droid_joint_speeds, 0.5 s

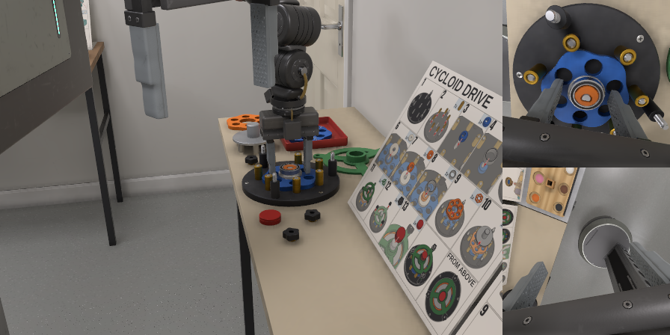R joints 145 28 -122 130 -58 35 -131, 395 -203 378, 0 0 -100, -66 -76 0, 110. L joints 85 60 -115 109 -63 -11 60, 418 424 37, 0 0 -100, 97 24 0, 60. Torso joints 796. Base. Camera 491 -701 511, -12 91 -38, 99 11 -5

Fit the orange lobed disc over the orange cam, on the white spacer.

[0.00, -0.01, 0.00, 0.00, 0.00, 0.00, 0.01, 0.00, 0.22, 0.29, 0.07, 0.12, -0.24, 0.13, -0.14, 0.00, 0.000, 0.000, 0.000, 0.000]
